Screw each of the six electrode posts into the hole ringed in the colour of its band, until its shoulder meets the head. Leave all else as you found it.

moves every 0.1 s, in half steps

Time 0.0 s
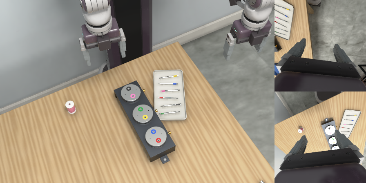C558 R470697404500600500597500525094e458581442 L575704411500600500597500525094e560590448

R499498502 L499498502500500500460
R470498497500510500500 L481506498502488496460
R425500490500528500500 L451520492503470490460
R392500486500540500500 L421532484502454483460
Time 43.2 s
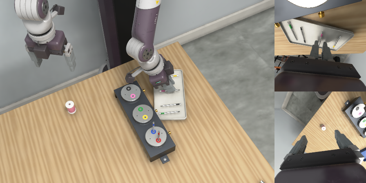C558 R434697398501600500598499480094e440582439 L522739404543590501497501600016e513633443

L499506502
L501514503
L502514501
L502510501498498499500
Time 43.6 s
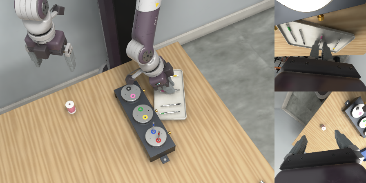C558 R434697398501600500598499480094e440582439 L521741403543590501497500600016e513635443

L501506503
L501504503
hold
L501500503500500500497
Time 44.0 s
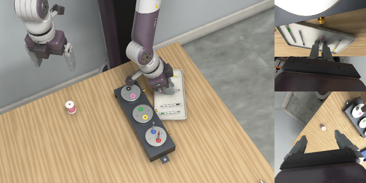C558 R434697398501600500598499480094e440582439 L521742403543590501496501600016e512636443

hold
hold
hold
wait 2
L501498503499500502487
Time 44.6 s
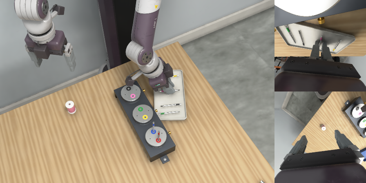C558 R434697398501600500598499480094e440582439 L521742403543590501496501600013e512636443

hold
hold
hold
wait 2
L499482502502500510500
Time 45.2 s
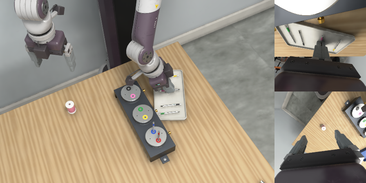C558 R434697398501600500598499480094e440582439 L521742404543590501496501600004e512636443

L496466503507498523500
L488460506511494547500
L485460504513494566500
L489466499510500549500
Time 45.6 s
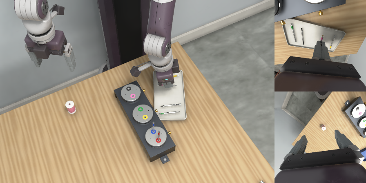C558 R434697398501600500598499480094e440582439 L519735405512599508495493600004e522624442

L495476497504510524500
L496484500502530510500
L496486500499550506500
L496488503498570508500
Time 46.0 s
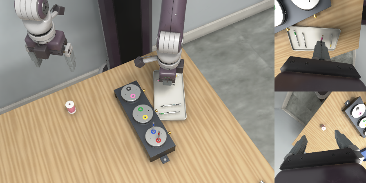C558 R434697398501600500598499480094e440582439 L518731404502600509518491598004e525620442

L496490503500584509500
L495492502500594509500e497500505
Re501502503 L493492501500600509500e498500508
L493492501500602509500
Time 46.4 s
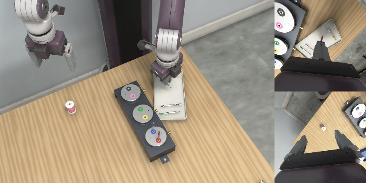C558 R434697398501600500598499480094e440582439 L517730404501600508572493569004e525619443

L493492501499604511500
L495496502497604510500
L495494502498604508500
L493494501498604508500
